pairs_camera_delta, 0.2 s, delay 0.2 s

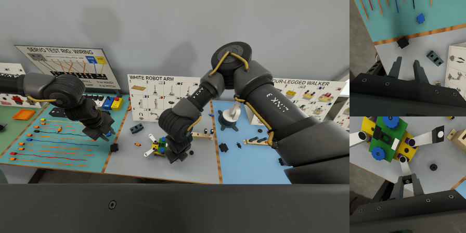R 13 197 573, -1 57 82, 78 -51 36, 22. L -325 96 582, 1 58 82, 48 -72 50, 32. Base. Head 0 55. Camera 1477, 0 -57 -82

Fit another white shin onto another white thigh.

R: position x=+0 y=+2 z=+3 rotation rx=+0.0 ry=+0.0 rz=+0.1 grip=+15 | L: position x=+0 y=-1 z=+0
